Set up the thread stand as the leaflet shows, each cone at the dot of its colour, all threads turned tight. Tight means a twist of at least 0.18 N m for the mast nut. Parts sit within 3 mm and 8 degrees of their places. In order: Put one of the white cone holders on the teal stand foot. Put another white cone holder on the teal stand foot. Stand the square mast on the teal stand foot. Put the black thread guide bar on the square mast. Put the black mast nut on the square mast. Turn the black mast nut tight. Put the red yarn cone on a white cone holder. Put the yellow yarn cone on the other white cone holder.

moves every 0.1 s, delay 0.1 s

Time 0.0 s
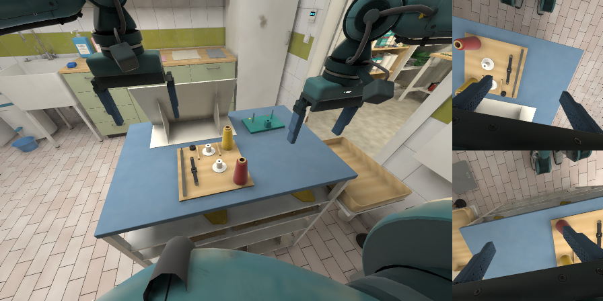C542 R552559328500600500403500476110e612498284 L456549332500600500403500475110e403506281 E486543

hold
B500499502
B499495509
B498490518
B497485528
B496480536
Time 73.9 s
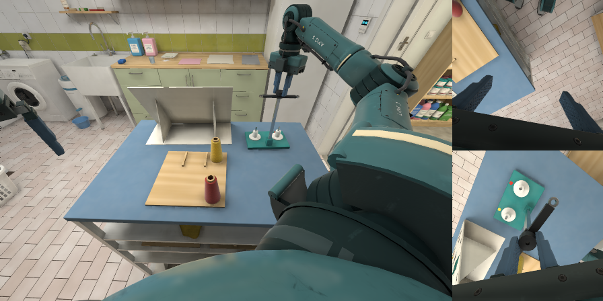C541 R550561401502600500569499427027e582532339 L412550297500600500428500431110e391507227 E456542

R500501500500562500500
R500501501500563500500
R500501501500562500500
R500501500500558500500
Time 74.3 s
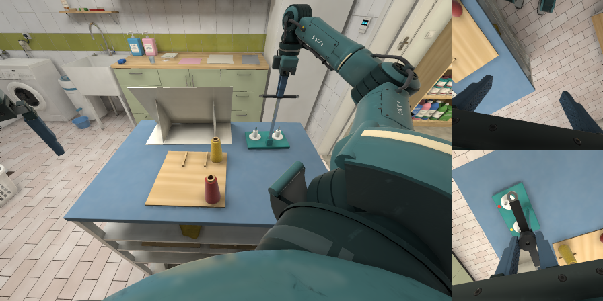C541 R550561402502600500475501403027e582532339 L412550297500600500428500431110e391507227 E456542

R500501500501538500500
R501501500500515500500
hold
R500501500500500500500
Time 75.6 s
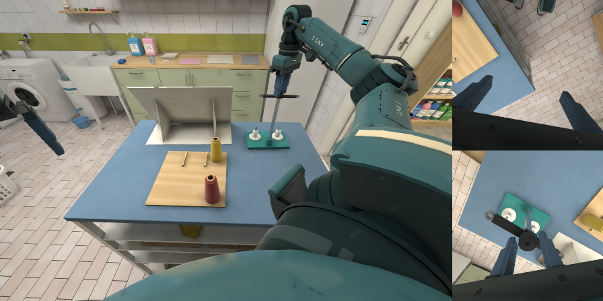C541 R550562402502600500428502430036e582532339 L412550297500600500428500431110e391507227 E456542

R500500500500445500500
R500500500500443500500
R500500500500442499500
R500500500500442499500e500497499
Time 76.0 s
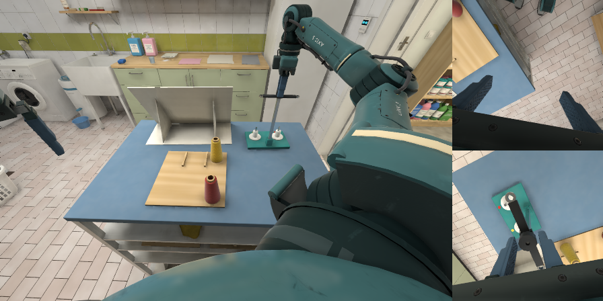C541 R550562402502600500492500400036e582532339 L412550297500600500428500431110e391507227 E456542

R500500500500443500500
R500500500500442500500
R500501500500442500500
R500500500500442500500
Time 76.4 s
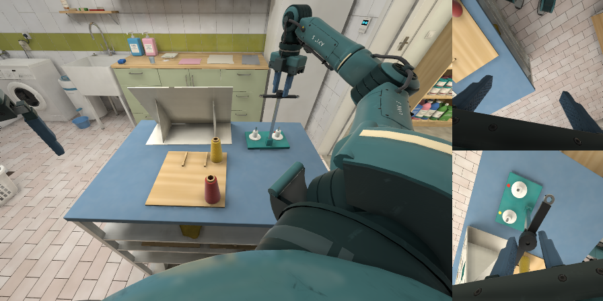C541 R550562402502600501568499427036e582532338 L412550297500600500428500431110e391507227 E456542

R500500500500443500500
R500500500500442499500
R500500500500441499500
R500500500500441500500
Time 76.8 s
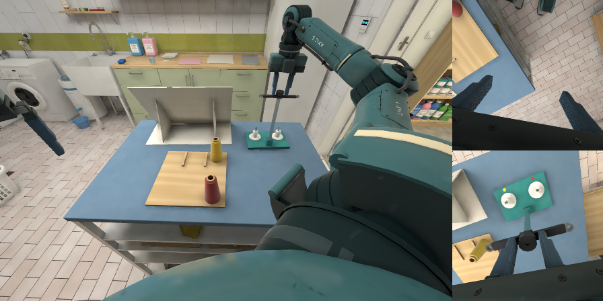C541 R550562402502600501600498490036e582532338 L412550297500600500428500431110e391507227 E456542

R500500500500442500500
R500500500500442500500e501498498
R500500500500443499500
R500499500500443500500
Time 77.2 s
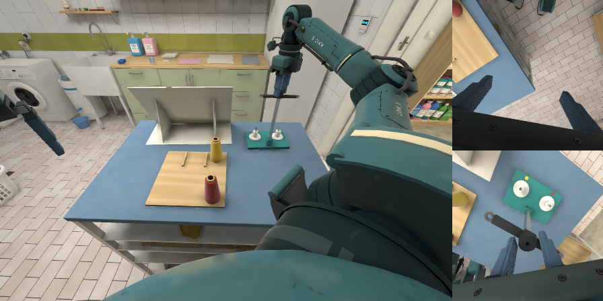C541 R550562401502600501566498575036e583532338 L412550297500600500428500431110e391507227 E456542

R500500500499442500500
R500500500499442500500
R500500500500442499500
R500500500500442499500
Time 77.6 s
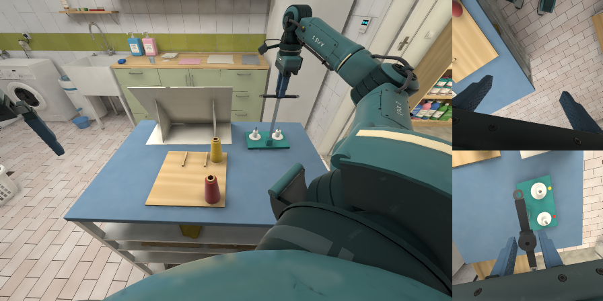C541 R550562402502600500489500599036e582532338 L412550297500600500428500431110e391507227 E456542

R500500500500442500500
R500500500500442500500e501497498
R500500500500443500500
R500500500500443500500
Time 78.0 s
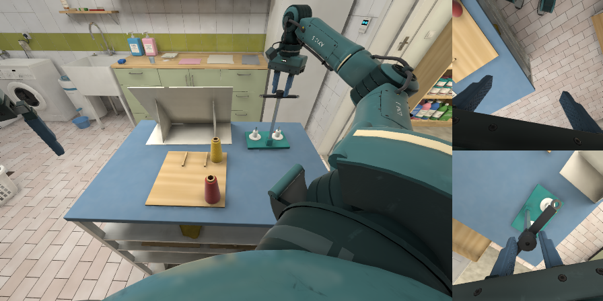C541 R550562401502600501419501558036e583532338 L412550297500600500428500431110e391507227 E456542

R500501500499442499500
R500500500500446499500
R500500500500466500500
R500500500500487500500
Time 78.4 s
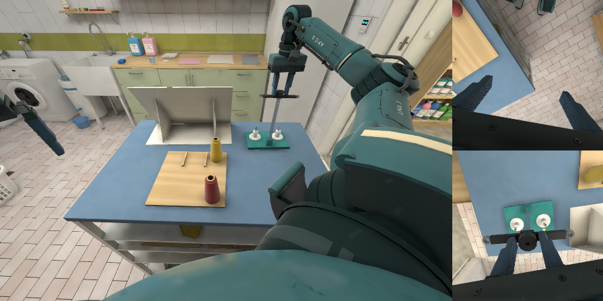C541 R550562402502600501402502481036e583532338 L412550297500600500428500431110e391507227 E456542

R500500500
hold
R500500500500500500464
hold
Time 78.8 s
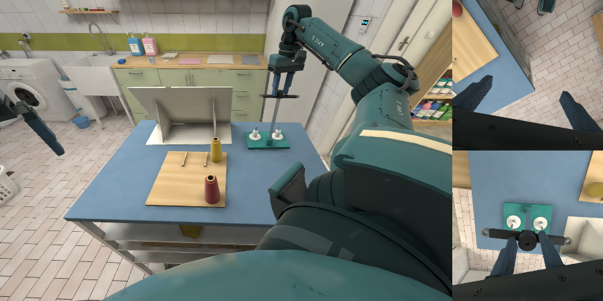C541 R550562401502600501405502470036e583532338 L412550297500600500428500431110e391507227 E456542

hold
hold
R500500500500505500500
R500500500500525500500
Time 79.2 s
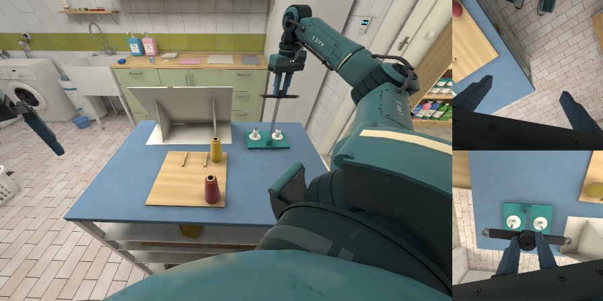C541 R550562402502600501405502469025e583532338 L412550297500600500428500431110e391507227 E456542

R500500500500547500500
R500500500500560500500
R500500500500562500500
R500500500500562500500
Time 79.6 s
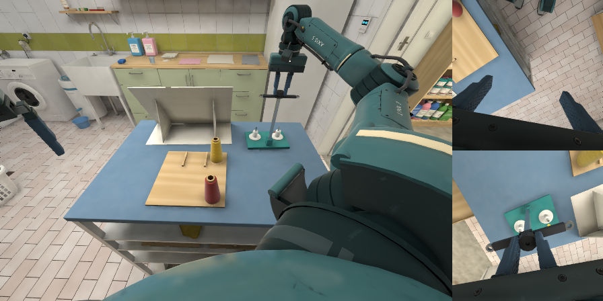C541 R550562402502600500403502526025e582532338 L412550297500600500428500431110e391507227 E456542

R500500500501562500500
R500500500501563500500e501497498
R500500500501562501500
R500500500501562501500
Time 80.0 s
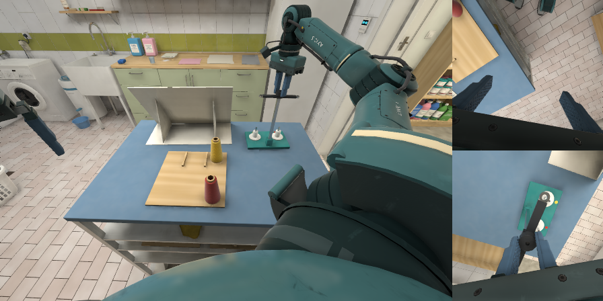C541 R550562401502600500459501591025e582532339 L412550297500600500428500431110e391507227 E456542

R500500500501562500500
R500500501501563500500
R500500501501562500500
R500500501501562500500
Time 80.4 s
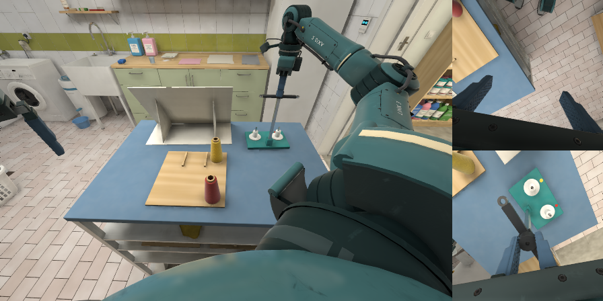C541 R550562401502600500536499593025e582532338 L412550297500600500428500431110e391507227 E456542

R500500500501562500500
R500500500501563500500
R500500500501563500500
R500500501501562500500e501498498
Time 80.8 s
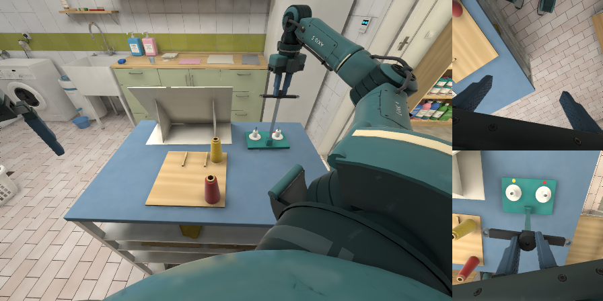C541 R550562401502600500598499519025e582532339 L412550297500600500428500431110e391507227 E456542

R501500501501562499500
R501500500501563499500
R500500500501562499500
R500500500500562500500
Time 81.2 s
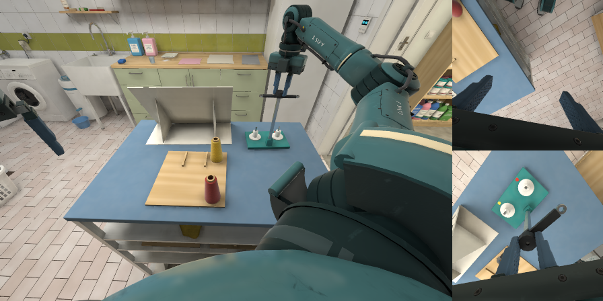C541 R550562402501600500583499444025e583532338 L412550297500600500428500431110e391507227 E456542

R500500500500562500500
R500500500500562500500
R500500500500562500500
R500500500500562500500
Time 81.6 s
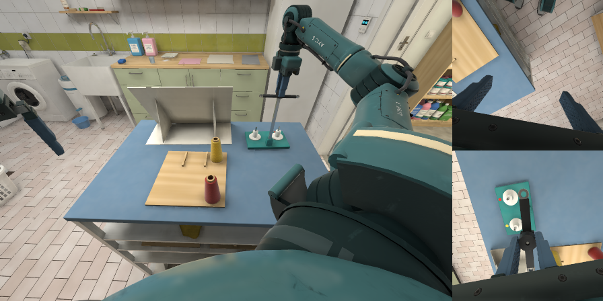C541 R550562401502600501509500400025e582532338 L412550297500600500428500431110e391507227 E456542

R500500500500559500500e500497499
R500500500500538500500
R500500500500515500500
hold
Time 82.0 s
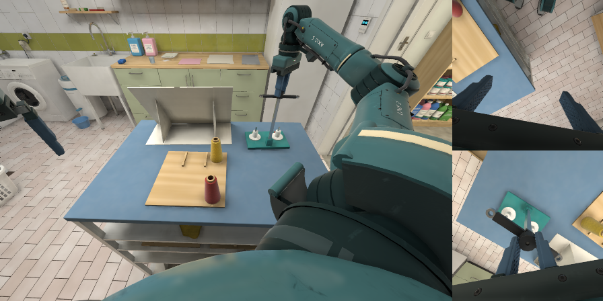C541 R550562401502600500429502429025e583532338 L413550297500600500428500431110e391507227 E456542

hold
R500500500500499500511
hold
hold
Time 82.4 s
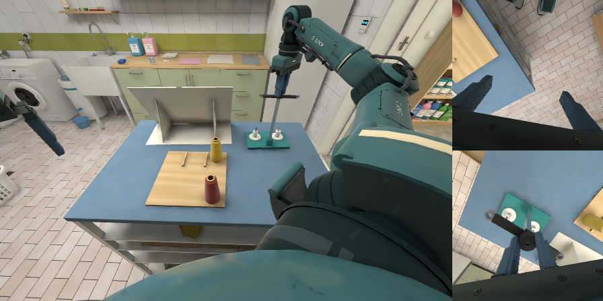C541 R550562401502600500428502431027e582532338 L412550297500600500428500431110e391507227 E456542

hold
R500500500500496500500
R500500500500476500500
R500500500500453500500
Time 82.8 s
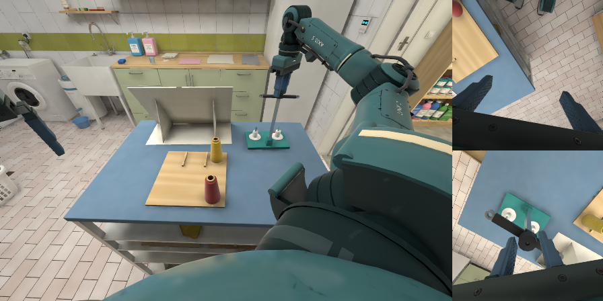C541 R550562401502600500428502430036e582532338 L412550297500600500428500431110e391507227 E456542

R500500500500440500500
R500500500500438500500
R500500500500438499500
R501500500500437499500
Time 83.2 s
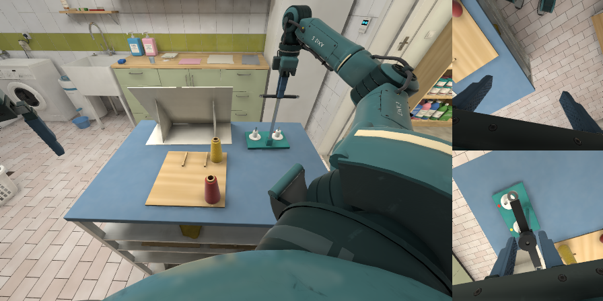C541 R550562401502600500497500400036e582532338 L412550297500600500428500431110e391507227 E456542

R500500500500438500500
R500500500500437500500
R500500500500438500500e500497499
R500500500500438499500
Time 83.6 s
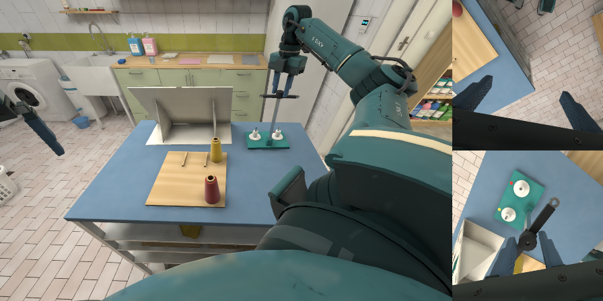C541 R550562401502600501577499436036e582533338 L412550297500600500428500431110e391507227 E456542

R500500500500437500500
R500501500500437500500
R500500500500438500500
R500500500500438499500
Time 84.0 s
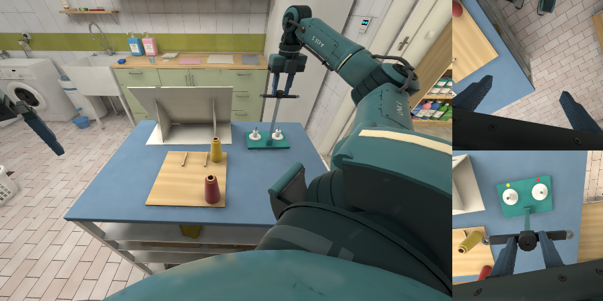C541 R550562401502600501598498520036e583532338 L412550297500600500428500431110e391507227 E456542

R500500500500438499500
R500500500500438500500
R500500500499437500500
R500500500499439499500e499498500
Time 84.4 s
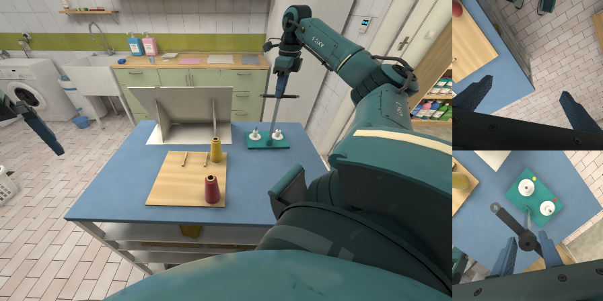C541 R550562401502600501545498589036e583533338 L412550297500600500428500431110e391507227 E456542

R500500500500437500500
R500500500500438500500
R500500500500438500500
R500500500500438500500
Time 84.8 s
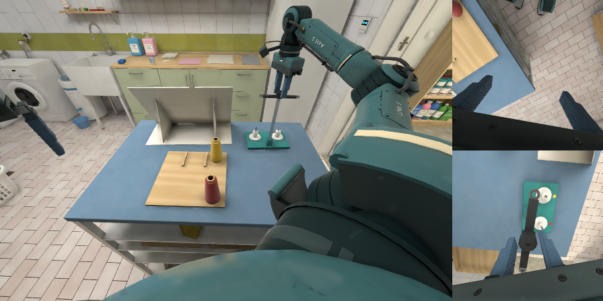C541 R550562401502600501469500595036e583533338 L412550297500600500428500431110e391507227 E456542

R500500500500437499500
R500500500500438499500e499497500
R500500500499437499500
R500499500499442500500
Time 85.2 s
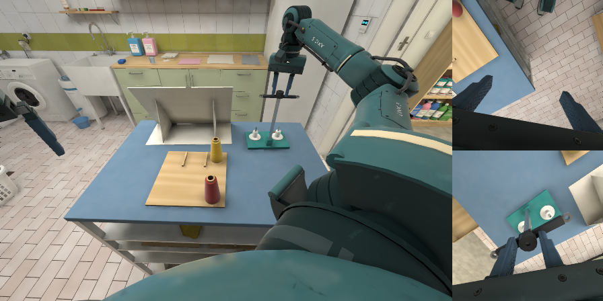C541 R550562401502600501403502524036e583532338 L412550297500600500428500431110e391507227 E456542

R500500500500462500500
R500500500500485500500
hold
hold
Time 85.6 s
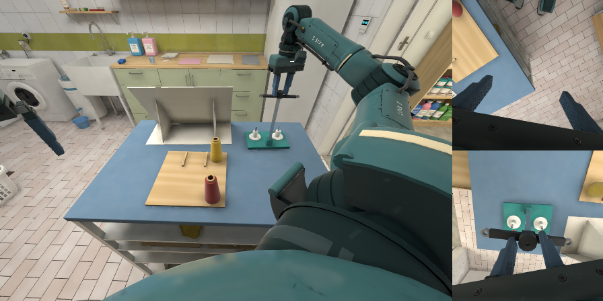C541 R550562401502600501405502469036e583532338 L412550297500600500428500431110e391507227 E456542

R500500500500501500464
hold
R500500500500500500500
hold
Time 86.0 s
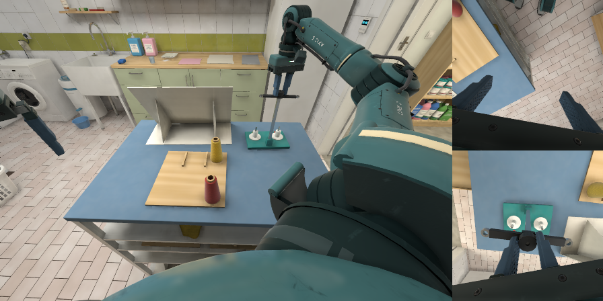C541 R550562401502600500405502470028e583532338 L412550297500600500428500431110e391507227 E456542

R500500500500504500500
R500500500500525500500
R500500500500547500500
R500500500501560500500
